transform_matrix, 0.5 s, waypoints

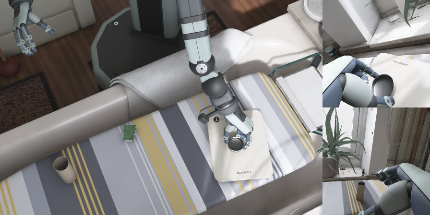R 492 -82 890, 26 73 -64, 93 -3 35, 81, tips 13 -10 103, 18 89 104, 3 90 105, -11 90 102. L 533 503 692, 33 0 -94, -4 -100 -1, 25, tips 13 -12 104, 12 -64 106, 5 -37 57, -8 -35 51. Camera 1091 536 1909, -43 -20 -88, -34 94 -5
right matrix: -0.238 0.935 0.263 0.492 0.688 -0.029 0.725 -0.082 0.686 0.354 -0.636 0.890; gripper: 0.081; thumb: 0.013 -0.010 0.103; index: 0.018 0.089 0.104; middle: 0.003 0.090 0.105; ring: -0.011 0.090 0.102
left matrix: 0.944 -0.039 0.328 0.533 -0.040 -0.999 -0.005 0.503 0.328 -0.009 -0.945 0.692; gripper: 0.025; thumb: 0.013 -0.012 0.104; index: 0.012 -0.064 0.106; middle: 0.005 -0.037 0.057; ring: -0.008 -0.035 0.051

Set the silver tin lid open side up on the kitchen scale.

right matrix: -0.239 0.934 0.264 0.492 0.688 -0.029 0.725 -0.081 0.685 0.355 -0.636 0.890
left matrix: 0.944 -0.027 0.328 0.523 -0.028 -1.000 -0.001 0.511 0.328 -0.009 -0.945 0.677; gripper: 0.011; thumb: 0.013 -0.019 0.104; index: 0.013 -0.058 0.105; middle: 0.005 -0.037 0.056
